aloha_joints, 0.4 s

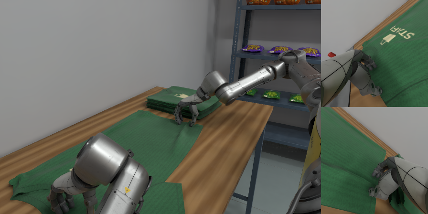R joints 64 89 -75 132 48 -57 74, 587 -341 16, 3 0 -100, 100 0 3, 38, tips 15 28 132, 24 80 135, 7 85 134, -11 84 131. L joints 45 69 -45 135 45 -83 71, 583 266 17, 3 0 -100, -100 0 -3, 63, tips 12 -9 134, 25 -88 136, 7 -88 135, -12 -88 132. Torso joints 524. Base. Camera 164 565 475, 49 -80 -36, -85 -52 0
[0.791, 1.209, -0.787, 2.349, 0.786, -1.449, 1.242, 0.60, 0.012, -0.009, 0.134, 0.025, -0.088, 0.136, 0.007, -0.088, 0.135, -0.012, -0.088, 0.132, 1.116, 1.552, -1.302, 2.300, 0.837, -0.997, 1.299, 0.37, 0.015, 0.028, 0.132, 0.024, 0.080, 0.135, 0.007, 0.085, 0.134, -0.011, 0.084, 0.131, 0.524, 0.000, 0.000, 0.000]

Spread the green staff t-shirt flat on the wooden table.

[0.787, 1.201, -0.793, 2.335, 0.767, -1.438, 1.236, 0.27, 0.014, -0.034, 0.132, 0.024, -0.074, 0.134, 0.007, -0.078, 0.134, -0.012, -0.078, 0.132, 1.111, 1.540, -1.302, 2.285, 0.823, -0.993, 1.302, 0.48, 0.013, 0.018, 0.134, 0.025, 0.083, 0.136, 0.007, 0.084, 0.135, -0.011, 0.085, 0.131, 0.523, 0.000, 0.000, 0.000]
